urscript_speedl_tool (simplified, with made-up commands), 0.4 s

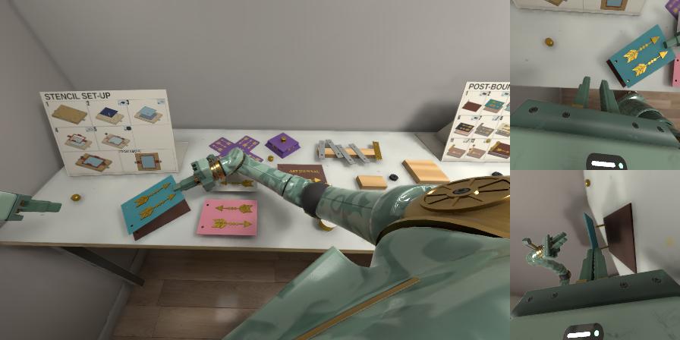R -246 469 355, -90 18 -41, 14 98 11, 1. L -478 367 226, 8 88 47, 98 0 -17, 19. Base. Head -34 47. Camera 538, 0 73 68, 100 0 0

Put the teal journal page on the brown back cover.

right: speedl(in_tool([-0.003, 0.003, 0.008, -0.14, 0.00, -0.03]), a=5)
right: rq_move(255)
left: speedl(in_tool([0.000, 0.000, 0.000, 0.00, 0.00, 0.00]), a=5)
left: rq_move(210)
set_base([0.000, 0.000, 0.000])
set_head([0.00, 0.00])
